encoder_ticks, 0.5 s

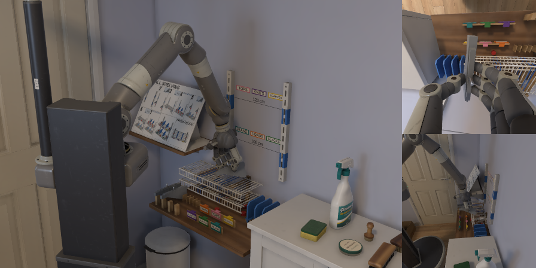R joints 29 47 3 101 -31 28 -70, 579 -304 268, 9 -19 -98, 57 82 -10, 8, tips 0 -17 175, 30 13 177, 0 14 177, -30 14 177. Torso joints 930. Base. Camera -1366 -697 1131, 91 25 -34, 26 -97 0
2382,2585,2082,3193,1700,2365,1257,8,0,-17,175,30,13,177,0,14,177,-30,14,177,930,0,0,2048

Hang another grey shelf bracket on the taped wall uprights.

2660,2638,2231,3007,1834,2570,794,0,0,12,159,30,-2,171,0,-2,170,-30,-2,170,930,0,0,2048
